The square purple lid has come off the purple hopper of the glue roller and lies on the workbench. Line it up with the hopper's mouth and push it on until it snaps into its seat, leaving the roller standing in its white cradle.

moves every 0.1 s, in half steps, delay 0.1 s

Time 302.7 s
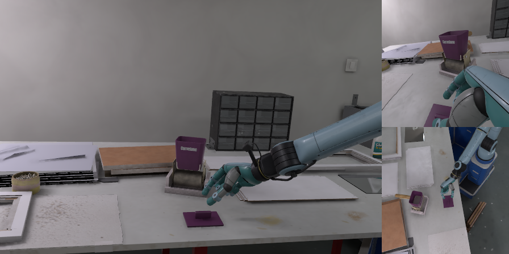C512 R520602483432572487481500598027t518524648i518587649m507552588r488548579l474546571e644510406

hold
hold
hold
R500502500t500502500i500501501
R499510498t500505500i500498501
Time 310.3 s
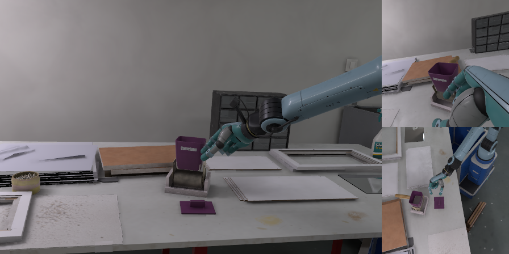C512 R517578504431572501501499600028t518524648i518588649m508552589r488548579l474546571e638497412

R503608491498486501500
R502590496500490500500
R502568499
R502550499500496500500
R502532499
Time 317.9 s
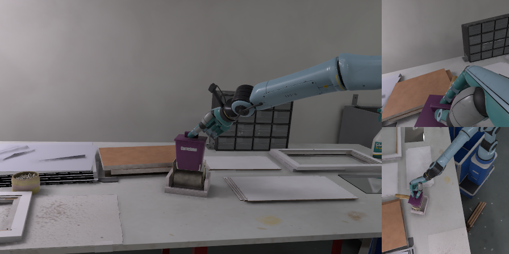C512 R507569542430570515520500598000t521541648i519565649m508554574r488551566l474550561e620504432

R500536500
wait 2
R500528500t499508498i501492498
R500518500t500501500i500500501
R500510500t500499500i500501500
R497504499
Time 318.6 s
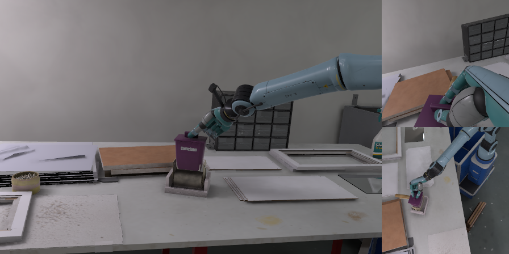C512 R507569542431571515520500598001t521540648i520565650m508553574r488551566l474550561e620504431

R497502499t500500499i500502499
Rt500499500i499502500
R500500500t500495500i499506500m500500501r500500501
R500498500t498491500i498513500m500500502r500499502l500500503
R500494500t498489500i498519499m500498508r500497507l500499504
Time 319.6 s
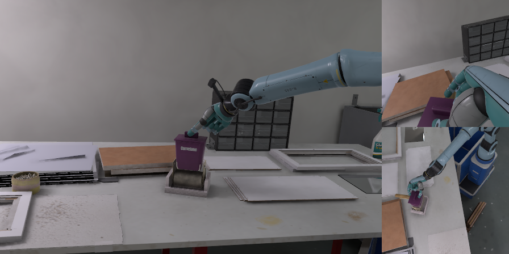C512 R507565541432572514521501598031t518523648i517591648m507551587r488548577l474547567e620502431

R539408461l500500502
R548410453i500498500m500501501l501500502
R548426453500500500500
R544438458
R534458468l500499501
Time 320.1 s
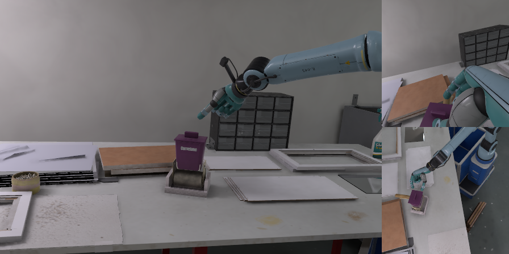C512 R515548533431571515521500598028t518524648i518588649m507552588r488548578l475547570e629495423

R525472476
R514484485
R507492493
hold
hold
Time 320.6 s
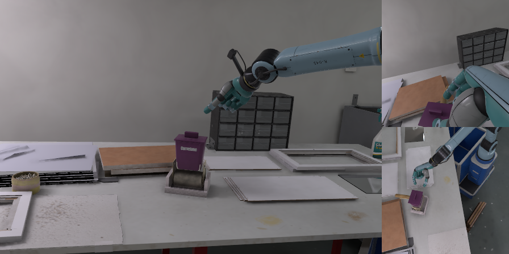C512 R519543529431571514521500598028t518524648i518588649m507552588r488547578l474546571e635493418

hold
hold
hold
hold
hold
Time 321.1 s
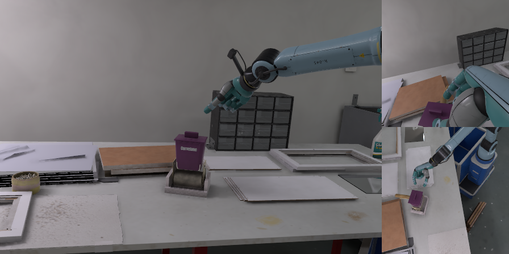C512 R519543529431571514521500598028t518524648i518588649m507552588r488547578l474546571e635493418

hold
hold
hold
hold
hold
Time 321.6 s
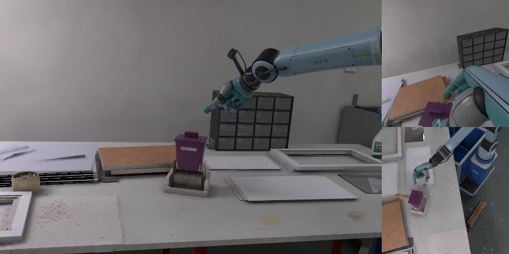C512 R519543529431571514521500598028t518524648i518588649m507552588r488547578l474546571e635493418

done
